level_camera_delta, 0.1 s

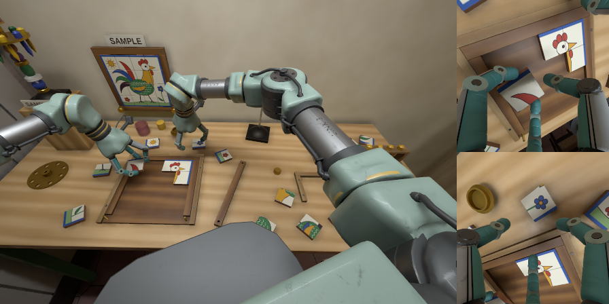R -149 493 528, -7 98 21, 51 21 -83, 77, tips 0 -46 147, 41 23 146, -40 24 147. L -303 489 402, 35 94 6, 92 -35 18, 49, tips 0 26 143, 33 -13 145, -33 -13 145. Base. Head -21 47. Camera 570, 0 73 68, 100 0 0

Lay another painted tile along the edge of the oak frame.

R518518546504540506501t500500500i500500500m500500500 L534524514501520501485t500500500i485503496m514503496 B500500500
